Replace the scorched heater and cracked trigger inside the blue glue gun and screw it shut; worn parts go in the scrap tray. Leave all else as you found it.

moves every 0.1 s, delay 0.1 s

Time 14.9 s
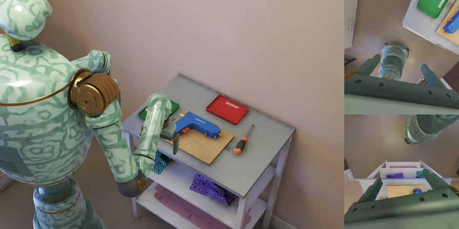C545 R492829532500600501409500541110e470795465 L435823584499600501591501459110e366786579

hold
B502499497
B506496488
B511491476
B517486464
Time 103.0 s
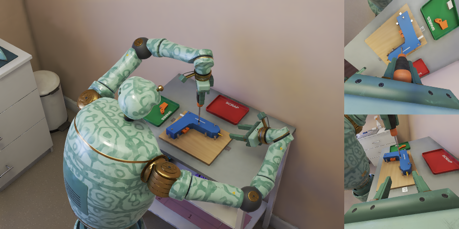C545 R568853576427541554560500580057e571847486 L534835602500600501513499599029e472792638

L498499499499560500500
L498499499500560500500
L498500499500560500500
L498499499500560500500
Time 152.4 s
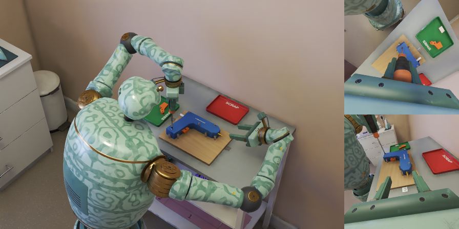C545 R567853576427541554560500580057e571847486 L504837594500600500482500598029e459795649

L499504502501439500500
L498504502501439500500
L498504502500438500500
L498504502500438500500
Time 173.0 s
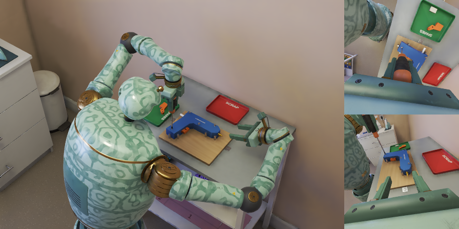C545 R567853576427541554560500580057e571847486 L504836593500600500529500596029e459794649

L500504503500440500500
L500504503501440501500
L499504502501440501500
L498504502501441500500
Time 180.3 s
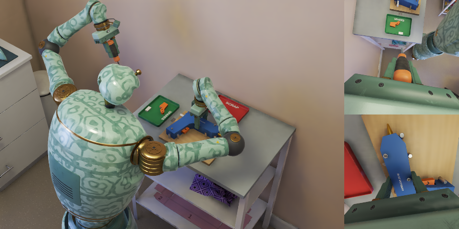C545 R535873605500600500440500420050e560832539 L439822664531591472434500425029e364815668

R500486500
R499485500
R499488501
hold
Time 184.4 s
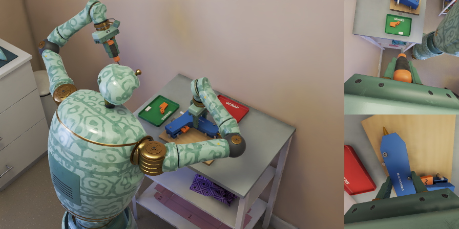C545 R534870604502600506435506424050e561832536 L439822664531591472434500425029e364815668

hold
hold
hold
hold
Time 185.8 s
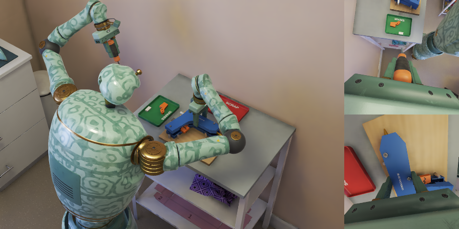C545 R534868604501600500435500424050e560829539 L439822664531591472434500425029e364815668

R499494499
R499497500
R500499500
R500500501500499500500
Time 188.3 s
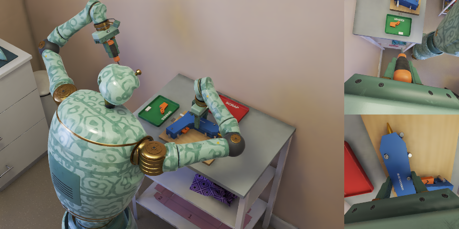C545 R535872605497600502440500420050e560833538 L439822664531591472434500425029e364815668

R500505501
hold
hold
R500503500
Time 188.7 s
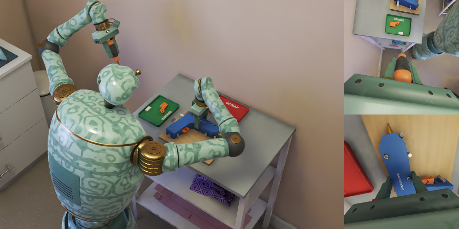C545 R534872605497600502440500420050e560833538 L439822664531591472434500425029e364815668

R500501500500501499500
R500500500
R500498500
hold
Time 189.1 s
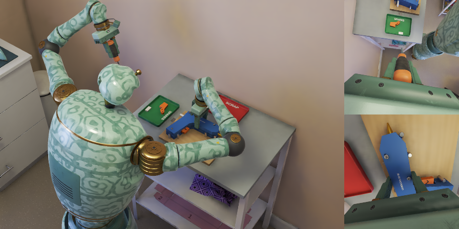C545 R534872605497600501440500420050e560832538 L439822664531591472434500425029e364815668

hold
hold
R500498500499501499500
R500497500499500498500
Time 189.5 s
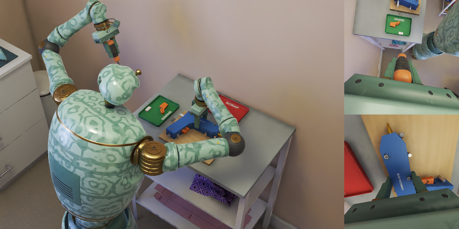C545 R535872605498600501440500420050e560832538 L439822664531591472434500425029e364815668

R500496500
R500497500500501498500
hold
R500498500
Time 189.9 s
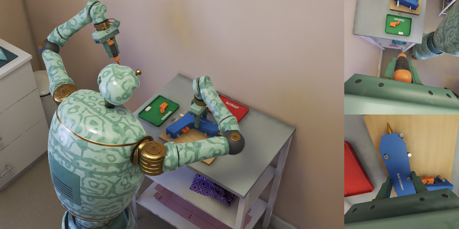C545 R535871605500600500440500420050e560831539 L439822664531591472434500425029e364815668

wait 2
R500500500
R500501500501500501500
R500503500
R500503500501501501500
R500502500501501500500
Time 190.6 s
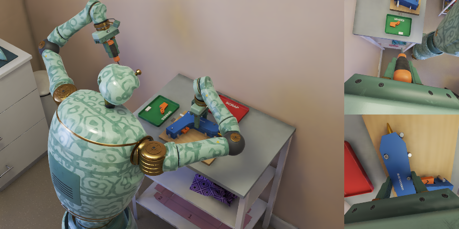C545 R534872605498600501440499420050e560832538 L439822664531591472434500425029e364815668

hold
hold
R500501500501501499519
hold
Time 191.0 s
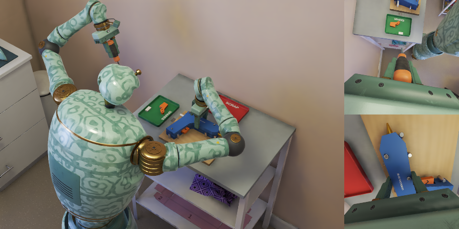C545 R535872605497600502440500420058e560832538 L439822664531591472434500425029e364815668

hold
hold
R500495500
R500488500
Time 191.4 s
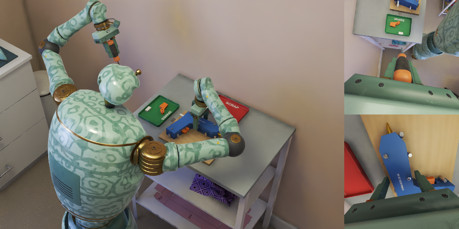C545 R535872606498600502439501421069e560832538 L439822664531591472434500425029e364815668

R499483500
R499481499
R506483497499508500460
R517487492498522500460
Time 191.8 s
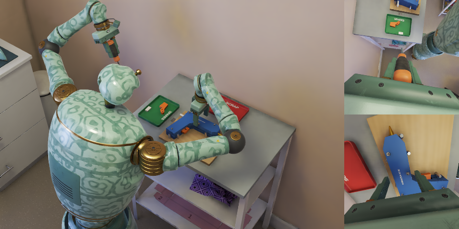C545 R535865605498600502436500423051e560828538 L439822664531591472434500425029e364815668

R525491489499534499471
R528496488499539499500
R526499489499535499500
R521502491499528499500
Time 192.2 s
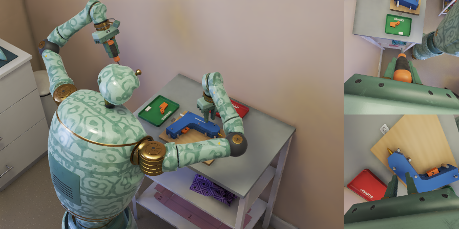C545 R546863601499600501407500464022e562828532 L439822664531591472434500425029e364815668

R514502494499518499500
hold
hold
R499499499
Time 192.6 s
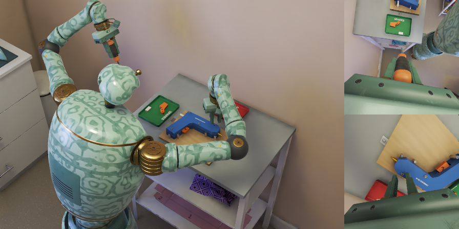C545 R550864599500600500402500479022e562829531 L439822664531591472434500425029e364815668

hold
R500501499500510500500
R500505499500527500500e500504499
R499508500500530500500
R499510499500517500500
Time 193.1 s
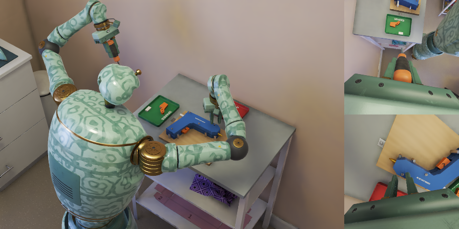C545 R550865599500600500400500503022e562830531 L439822664531591472434500425029e364815668

R499508499500505500500
R500504499
R500501500500500500478
hold
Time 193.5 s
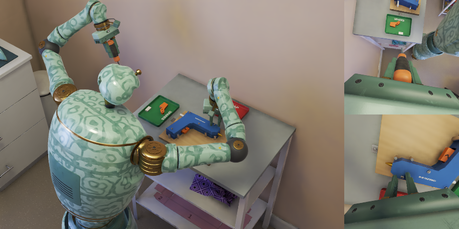C545 R550868599500600500401500512017e562832530 L439822664531591472434500425029e364815668

hold
hold
hold
hold
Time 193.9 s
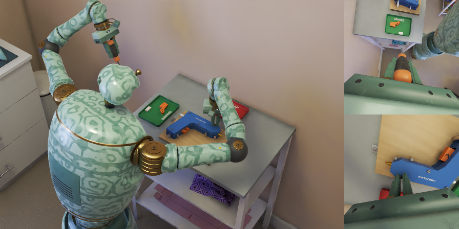C545 R550868599500600500401500512008e562832530 L439822664531591472434500425029e364815668

hold
hold
R500500500500500500513
hold
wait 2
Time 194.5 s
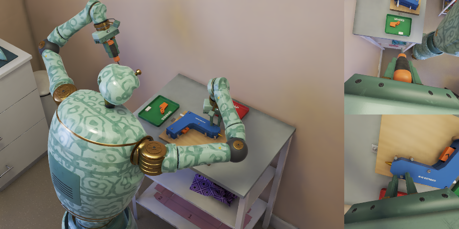C545 R550868599500600500401500512021e562832531 L439822664531591472434500425029e364815668

R499494499
R500484499
R499480500502492501500
R498483503504479504500
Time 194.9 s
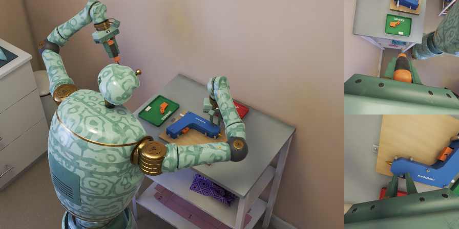C545 R550864599500600500401500511021e562829531 L439822664531591472434500425029e364815668

R497489504506466507500
R496492503508458509500
R496494502510455508536
R496494503512454507500
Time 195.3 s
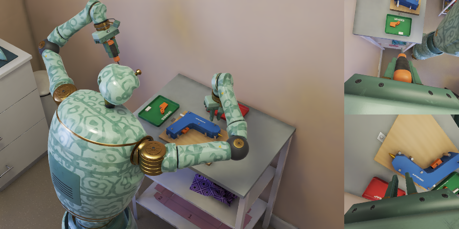C545 R549860601488599506408491461021e563828528 L439822664531591472434500425029e364815668

R497495503515454507500
R496495503517454506500
R496495503518455505500
R496494503520456504500
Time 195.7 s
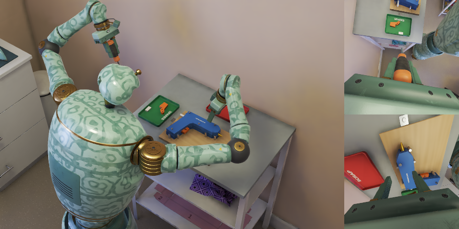C545 R547858602472595514453499412057e563829525 L439822664531591472434500425029e364815668

R496494504522456503500
R497494504524457502500
R497495504526458501500
R496495504527460500500
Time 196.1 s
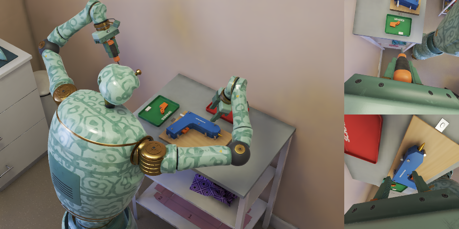C545 R546855604457588521513529405057e563830523 L439822664531591472434500425029e364815668

R496495504528461500500
R496496504530462499500
R496497505532463498500
R496497505534464497500
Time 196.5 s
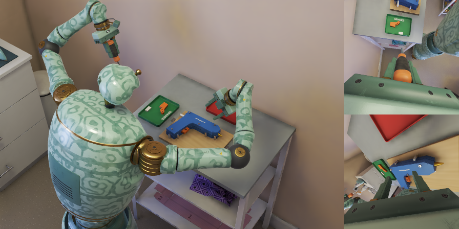C545 R544854606444578528558561446057e563834522 L439822664531591472434500425029e364815668

R496497505535465497500
R496498505536467496500
R496498505537469495500
R496498504538471495500
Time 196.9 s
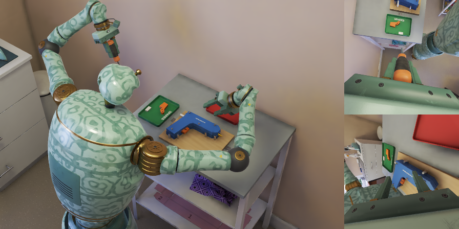C545 R543853608432565534572568514057e563838522 L439822664531591472434500425029e364815668

R497499504540472494500
R497499504541473494500
R497499505542476493500
R497499505543478493500
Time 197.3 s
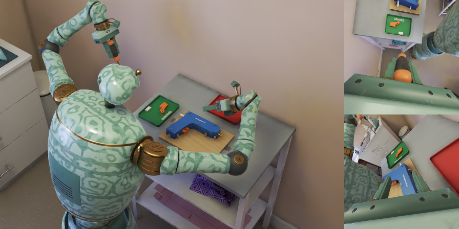C545 R542853610423551538559536572057e561844523 L439822664531591472434500425029e364815668

R498499503534483494500
R499499501518491497500
hold
hold
